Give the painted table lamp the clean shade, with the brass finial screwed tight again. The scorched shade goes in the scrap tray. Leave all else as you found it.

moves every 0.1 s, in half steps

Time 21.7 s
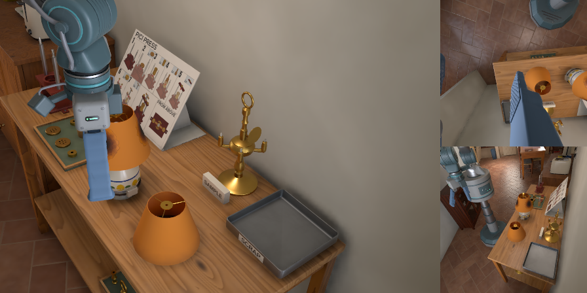C536 R458622394500600500473500596090e377512418

R496498502
B501498502
B504491508
B508482517
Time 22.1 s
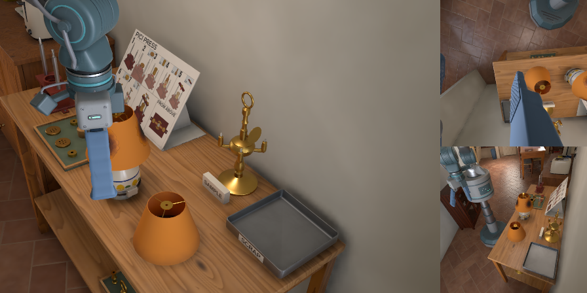C536 R459622395500600500472500596090e378512417

R501498498 B513473527
B518464535
B522456542
B525450548
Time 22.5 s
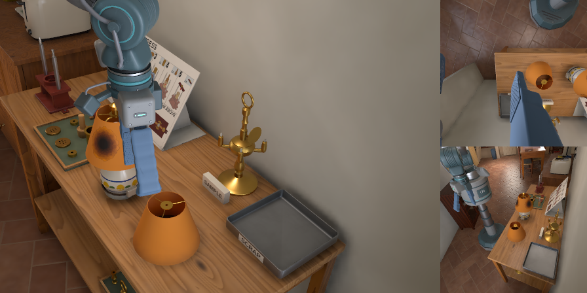C536 R475622398500600500462500592090e390512412

B528445554
B531440558
B533437562
B534436563
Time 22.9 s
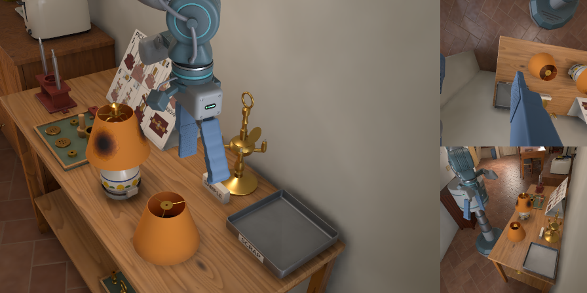C536 R499622406500600500447500585090e411512407

B534435564
B533436563
B532438561
B530442556
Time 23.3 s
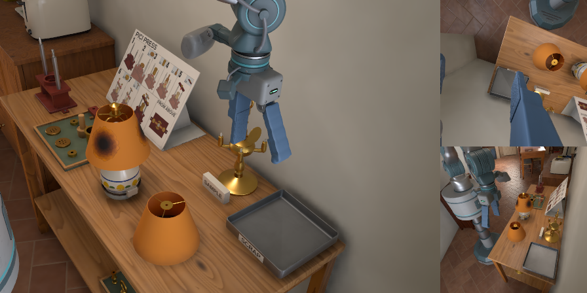C536 R521622419500600500433500574090e435512404

B527447552
B524453546
B520460539
B516467531
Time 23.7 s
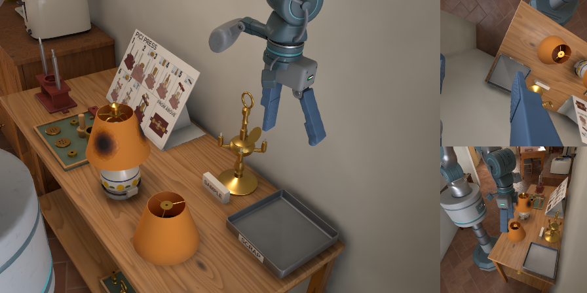C536 R535622431500600500424500565090e453512405

B511476523
B507486514
hold
hold
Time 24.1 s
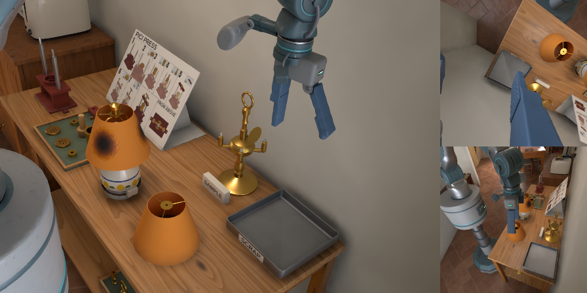C536 R539622435500600500422500562090e459512406

hold
hold
hold
hold
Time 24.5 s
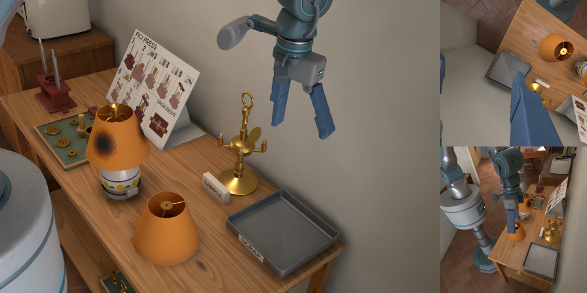C536 R539622434500600500422500562090e459512406

hold
R484496510500510500500
R470496525500522500460
R446498549500540500460
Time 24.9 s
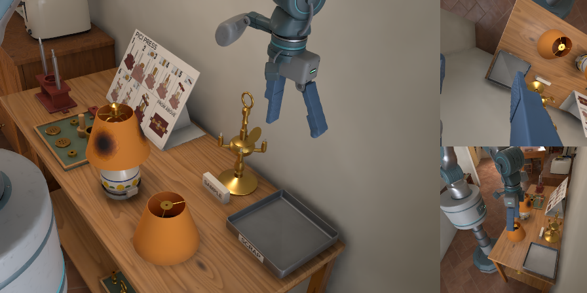C536 R535622438500600500429500570087e458511407

R427502567500554500460
R414510577500564500464
R412516579501568498500
R414520577501570498500
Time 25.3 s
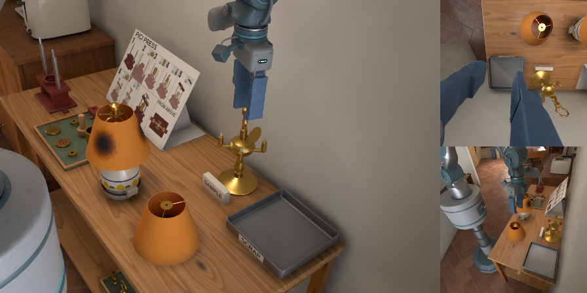C536 R518625453500600500467500594042e450508413

R415522575500570500500
R413524574502570501500
R413526574503568500500
R413528571503568500500
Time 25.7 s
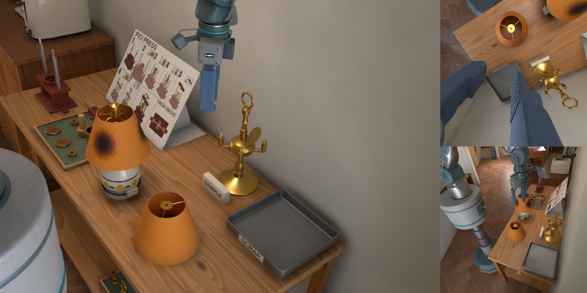C536 R504630467500600500510500599042e443507420

R413528571500570500500
R413530569500570500500
R414530567502568501500
R414530564503568500500
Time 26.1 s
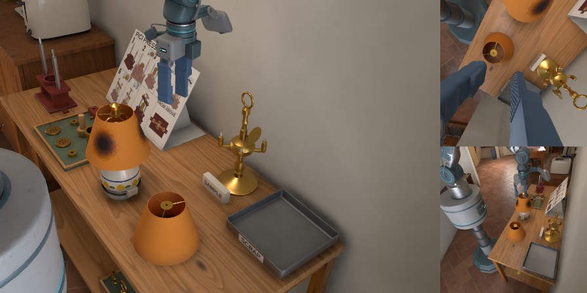C536 R484637482500600500561500579042e438508428

R412532563502570501500
R412534563500570500500
R412534563500570500500
R412536560503568500500
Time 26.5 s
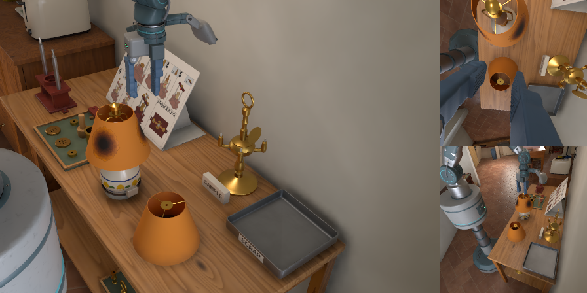C536 R466644496500600499592500540042e432511438

R411538557503568500500
R414540554502566501500
R420542549502562501500
R440536537502548501500
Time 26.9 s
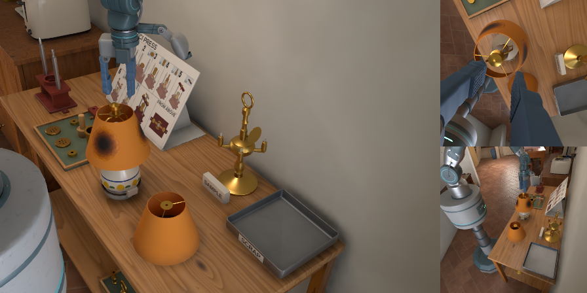C536 R451652505500600500600500501042e426515448

R463524521500532500500
R484510508502516501500
hold
hold
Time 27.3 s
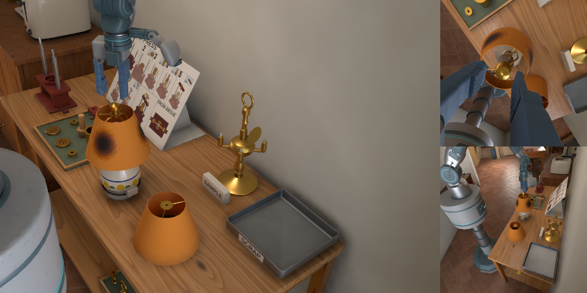C536 R446656509500600500599500485042e424518451

hold
R498498499
hold
R498496496
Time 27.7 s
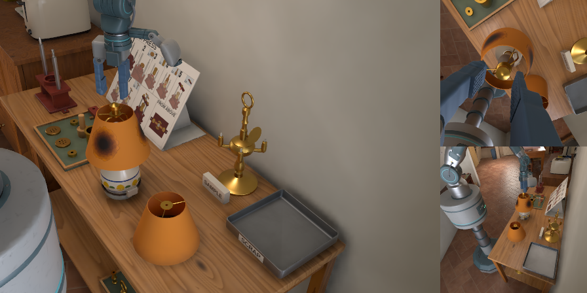C536 R446656509500600500599500486042e424518451

hold
hold
hold
R499508494
R499518492
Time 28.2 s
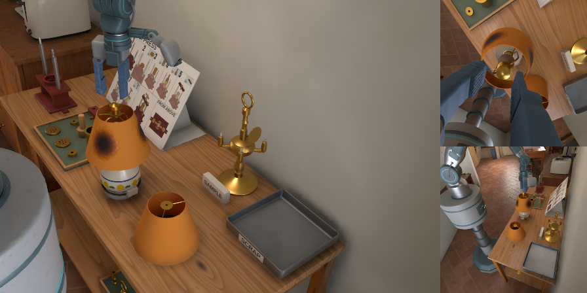C536 R445656509500600500599500486042e424518451

R500530490
R499534492
R498534493
R497526498500500500500
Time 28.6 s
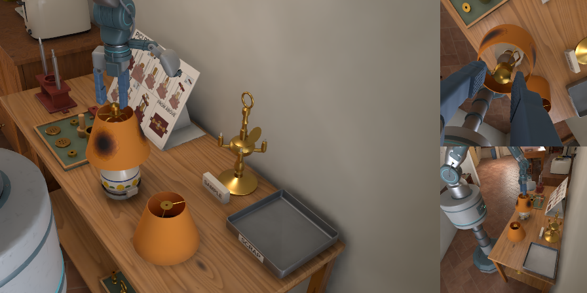C536 R445663507500600500599500486042e425521454

R494516498
R493506499
R494500498
R497498498
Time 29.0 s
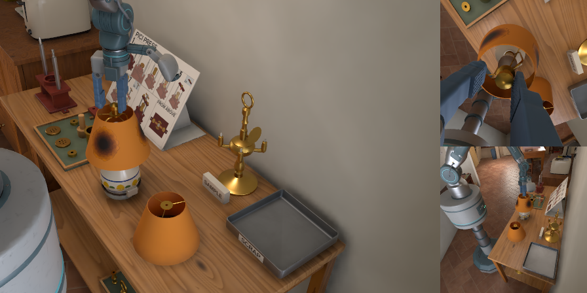C536 R444666507500600500599500486042e425523456

hold
R498498496500500500460
R498498496500500500460
R500498497500500500460
hold
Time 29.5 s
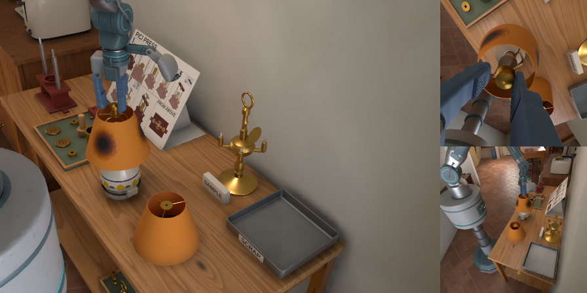C536 R444666507500600500599500486026e425523456

R498498499500500500474
hold
R500498497
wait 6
R501498496
hold
hold
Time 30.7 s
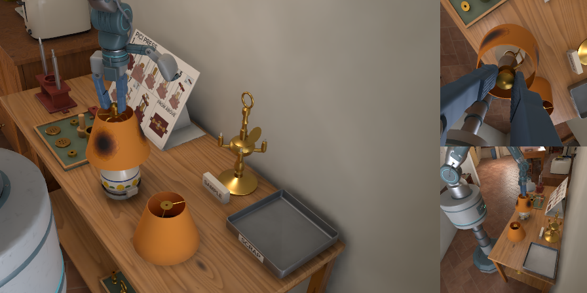C536 R444666507501600500599499486025e425523456

R500500497502478501500
R499504502502450501500
R498504506500418500500
R497504508499396502500
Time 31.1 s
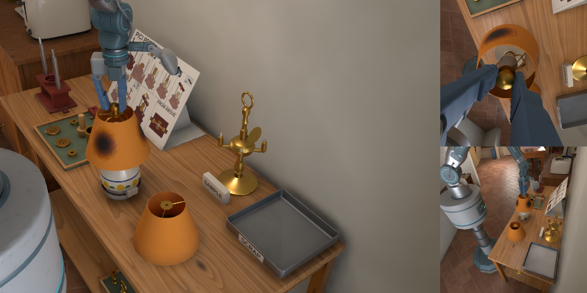C536 R444666508501600500599499517025e425523456

R494504508499384502500
R492504507500380500500
R489504504502380501500
R489504501500382503500
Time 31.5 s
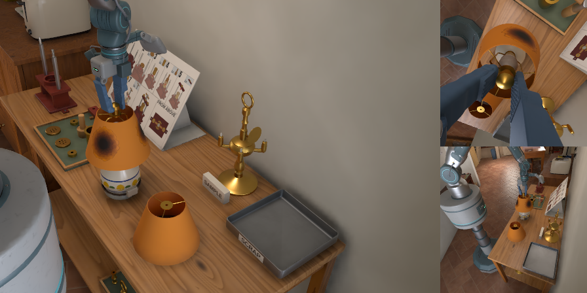C536 R442666511501600500554500584025e424524457

R487504500500382503500
R487504497499382502500
R487504494499380502500
R486504492499380502500
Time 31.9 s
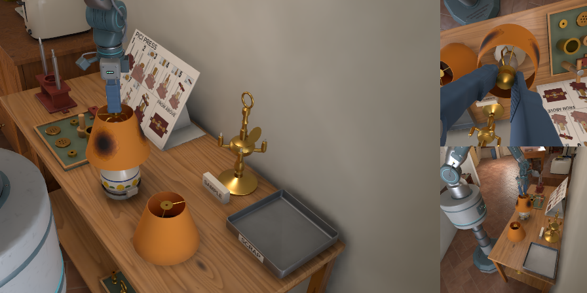C536 R440666511501600500474500596025e422523458

R489504489499382502500
R490504487499382502500
R491504485499382502500
R495504483499382502500
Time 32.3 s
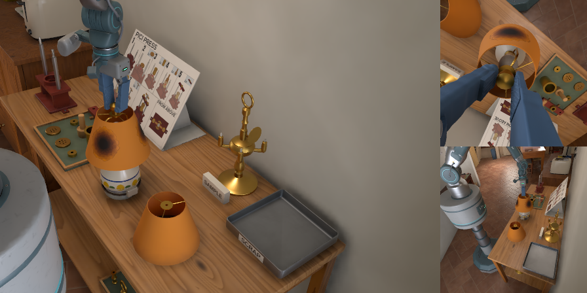C536 R438666509500600501411500545025e422522457

R498504483497382500500
R501504483497380500500
R502502484497380500500
R505502484498382499500
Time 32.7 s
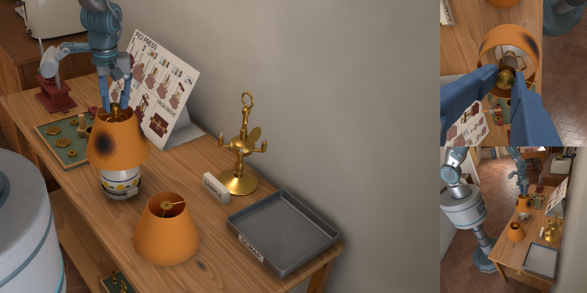C536 R438666507500600501407500463025e422521456

R508502486498382499500
R510502487498382499500
R510502490498382499500
R512502491498382499500
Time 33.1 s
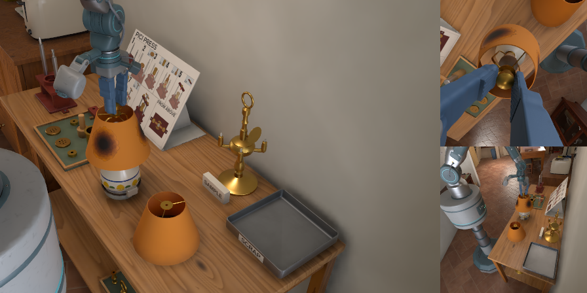C536 R440666505500600500465500406025e423521455

R512502494498382499500
R512502497498382499500
R513502500498382499500
R510502503500386500500
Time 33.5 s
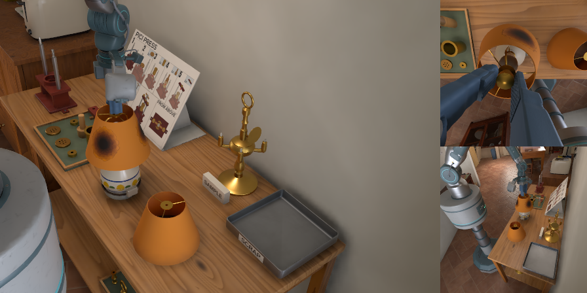C536 R442666505499600500546500411025e424521455

R508500503501404498500
R504498501501430498517
R503498500501462498500
R500498497500486500500
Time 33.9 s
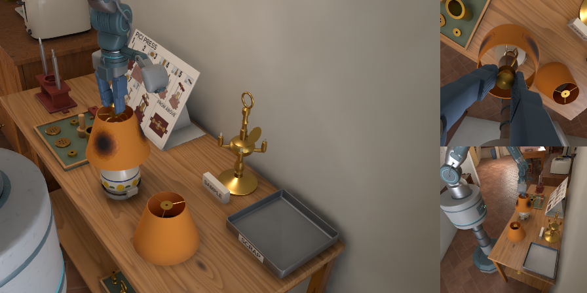C536 R443666506500600500583500444025e425522455

hold
R500496497501504498500
R501496493501524498500
R500496487500548500500
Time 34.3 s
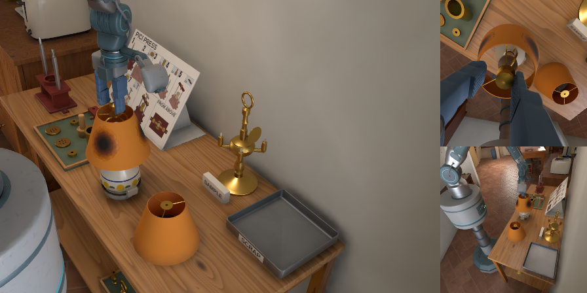C536 R443666506500600500581500442042e425522455

R498496483500580500500
R492496484500604500500
R484498488500616500500
R481498492500616500500
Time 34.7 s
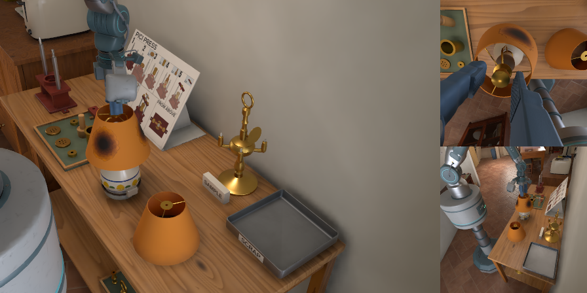C536 R442665503500600500527500404042e424520454

R481498498500616500500
R482498501500618500500
R482498504500618500500
R484498508500618500500
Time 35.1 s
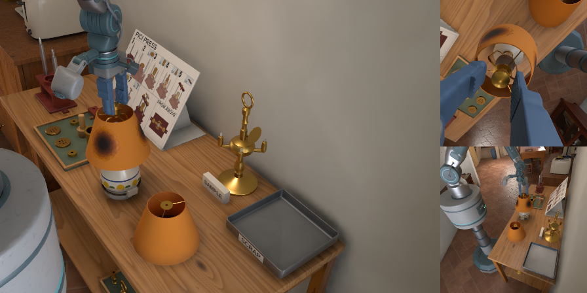C536 R438666503501600500456500410042e422520455

R489498511502618501500
R490498515502618501500
R493496515502616501500
R498496516502616501500
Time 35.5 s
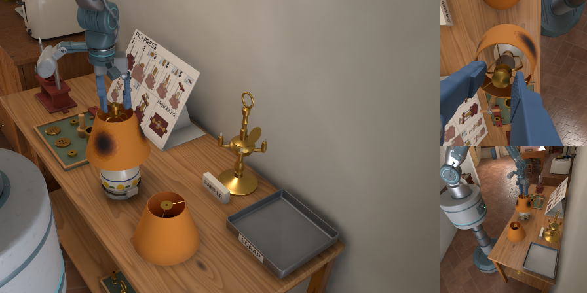C536 R436665507500600499401500483042e420521456

R503498515502616501500
R506498515500618500500
R510498513501618498500
R513496513501618498500
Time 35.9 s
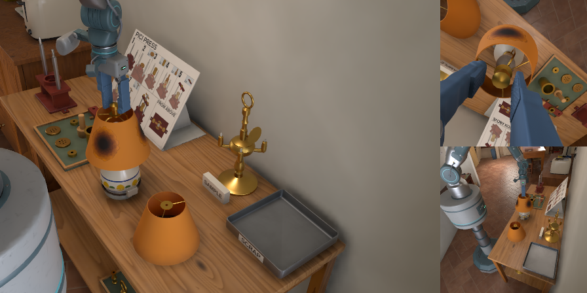C536 R437666511500600499422501562042e421523458

R515496507501616498500
R516496505501616498500
R519498502501616498500
R520498498503618500500
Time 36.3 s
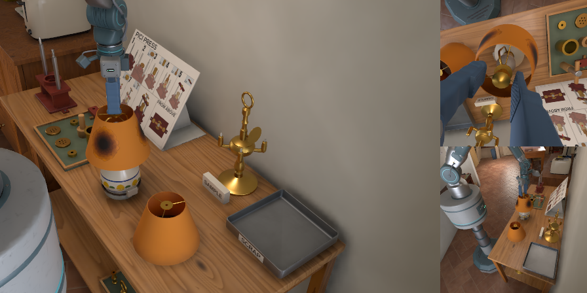C536 R440665512500600499483501599042e423524458

R521498493501618498500
R519496489501616498500
R514496486501616498500
R511496483501618498500
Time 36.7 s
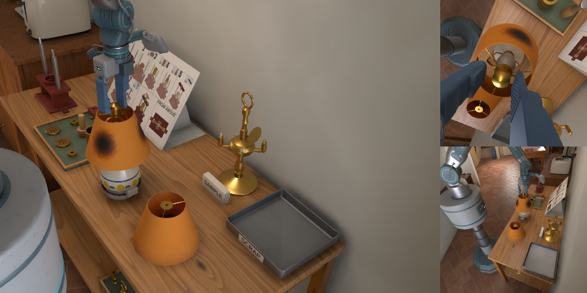C536 R444665511500600500570500572042e425524457

R508498481500618500500
R503498480500612500500
R499498482498592499500
R496498486498568499500
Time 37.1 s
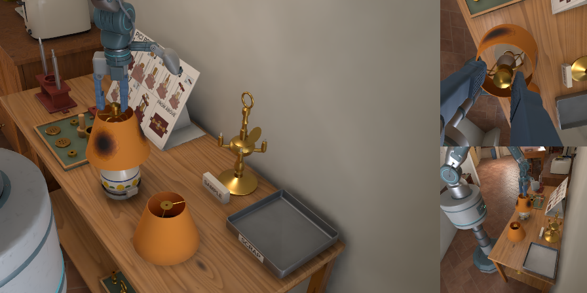C536 R445665508500600500600500502042e426523456

R493498492500538500500
R495498496500514500500
hold
hold
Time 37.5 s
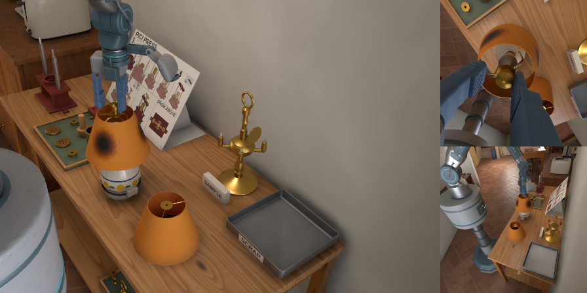C536 R444666507500600500599500485042e425522456

R500496497
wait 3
R500498497500500500460
R500498497500500500460
R500498497500500500460
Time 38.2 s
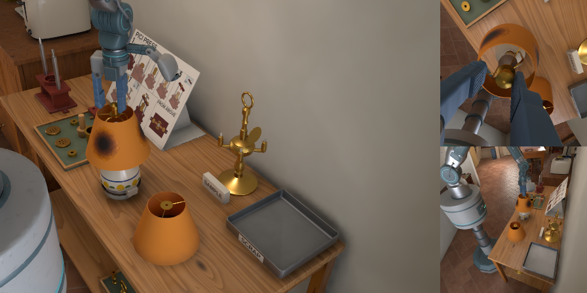C536 R444665507500600500599500486042e425522456

R500498497500500500464
hold
hold
R501498498502488501500
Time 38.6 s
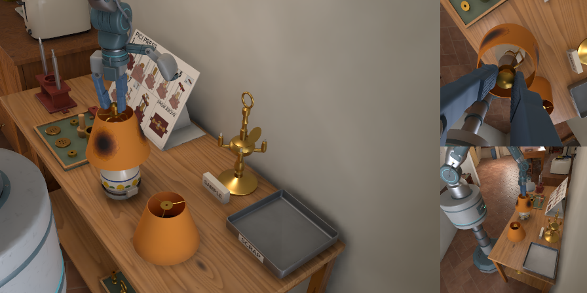C536 R444666507501600500599499486025e425522456

R500500500502464501500
R499502504502434501500
R498502506500408503500
R495502509500390503500
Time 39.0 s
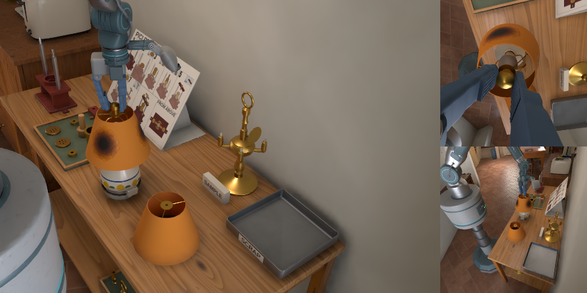C536 R444666509501600500596499527025e425523456

R494500508499382502500
R491500505500382500500
R489500504500382503500
R488500503500382503500
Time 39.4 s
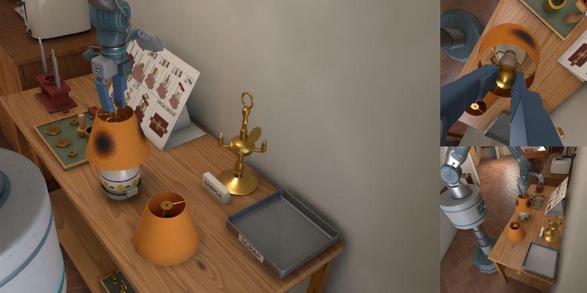C536 R443666510501600500554500584025e424523457

R486500499499382502500
R487500497499382502500
R487500494499382502500
R487500490499382502500
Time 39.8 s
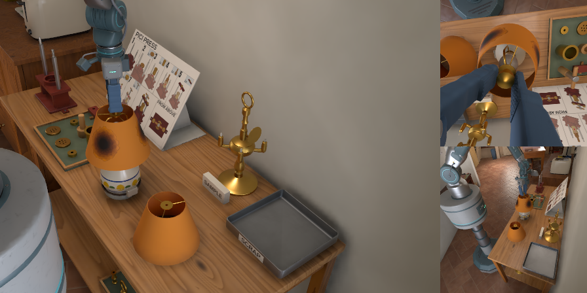C536 R440665511501600500463500593025e422523457

R489500489499382502500
R490500487499382502500
R494500485497382500500
R495500483497384500500
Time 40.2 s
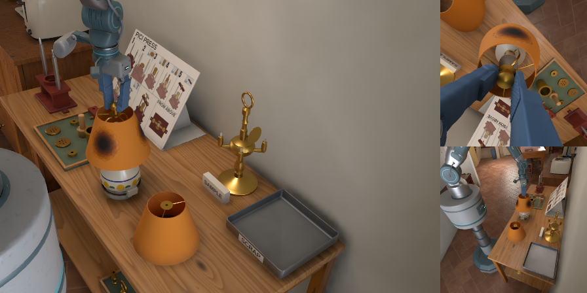C536 R438665509500600501406500534025e422522457

R498500483497384500500
R501500483498382499500
R504500482498382499500
R507500485498382499500
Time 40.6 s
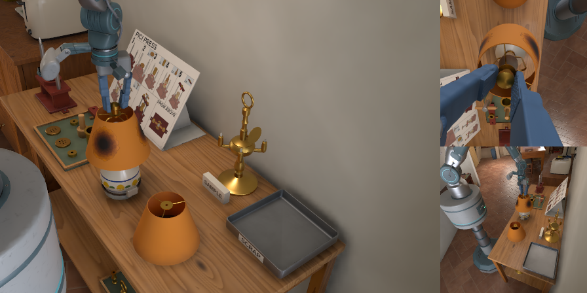C536 R438665507500600501411500454025e422521456

R508500486498382499500
R511500489498382499500
R512500491498384499500
R513500493500384500500
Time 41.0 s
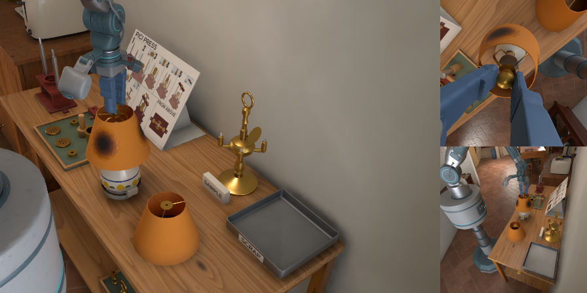C536 R440665505500600500475500403025e423521455

R514500496500382500500
R513500500501382498500
R512500501501382498500
R510500503501396498500
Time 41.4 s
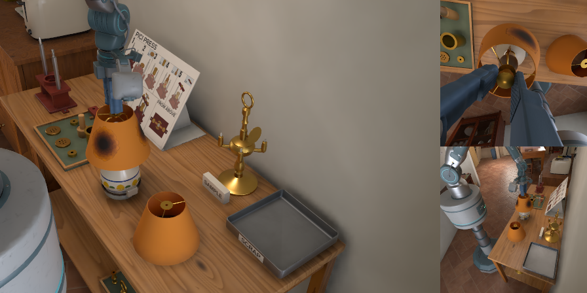C536 R442665505499600500555500417025e424521455

R508498503501418498500
R504496501501448498517
R503496500501476498500
hold
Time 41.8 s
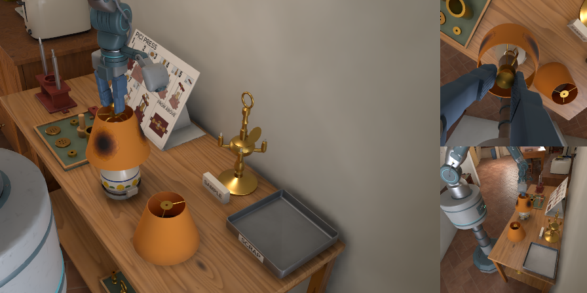C536 R443665506500600500585500447035e425522455

hold
R498498496500500500500
hold
R499498494500512500500
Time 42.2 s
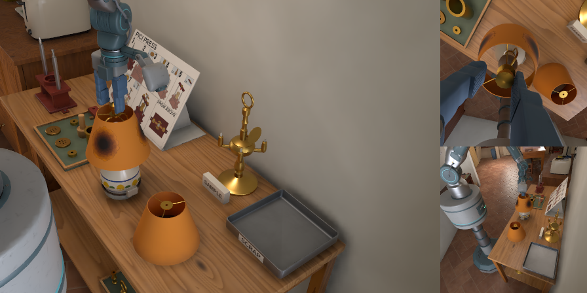C536 R443665506500600500585500447042e425522455

R502498491500536500500
R500498487500564500500
R495498483500592500500
R488496486501610498500
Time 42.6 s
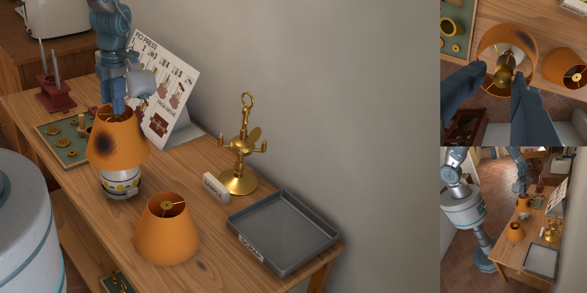C536 R443665504500600500556500417042e425521454

R483496489501618498500
R481498495500618500500
R480498499500618503500
R482498504502618501500
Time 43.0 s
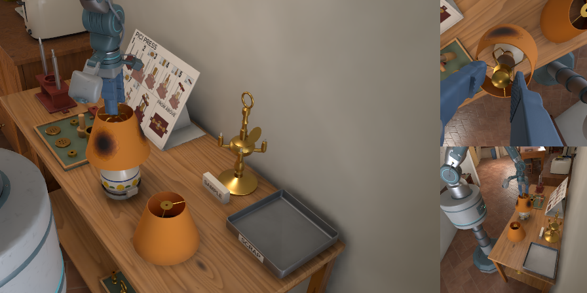C536 R440665503501600500486500401042e423520454

R482498506500618500500
R485498509500616500500
R490498513500616500500
R493496515502618501500
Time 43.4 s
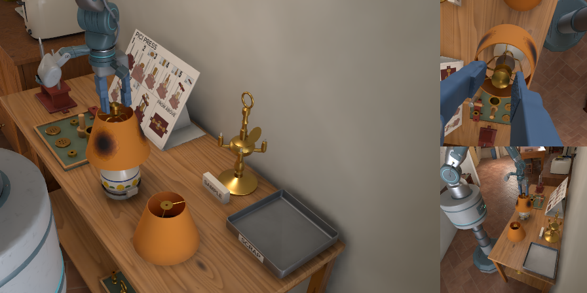C536 R437665506501600500412501453042e421521456

R495496516502618501500
R500498516502618501500
R503498515502616501500
R509498515501616498500
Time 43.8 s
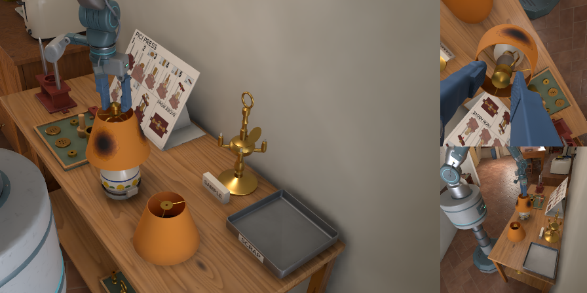C536 R436665509500600499406500534042e421522457

R512496514501616498500
R514496511501618498500
R516498505503618500500
R519498502503618500500
